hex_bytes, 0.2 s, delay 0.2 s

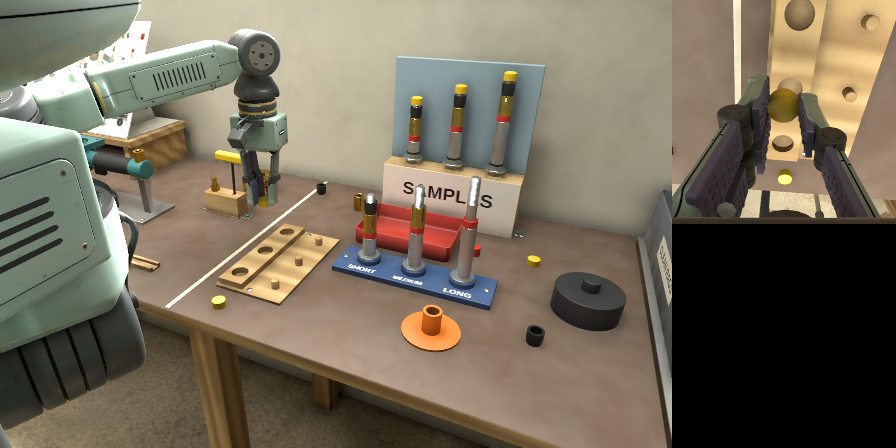R -134 355 792, -1 100 0, 94 0 -34, 20. Base. Camera 1236, 0 47 88, 100 1 0

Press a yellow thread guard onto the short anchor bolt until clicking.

831A4B7617FC811848FFF800800800
